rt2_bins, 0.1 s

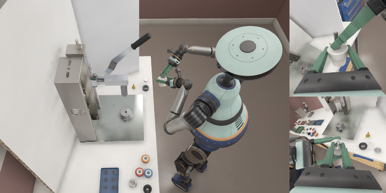R 452 -6 1066, 4 85 -53, 82 -33 -47, 20. L 451 5 1037, 87 0 -49, -15 -95 -28, 60. Camera -199 903 2372, 39 -43 -81, -73 -68 2

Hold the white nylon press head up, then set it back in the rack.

0 128 128 129 128 128 127 255 128 128 128 128 128 128 94
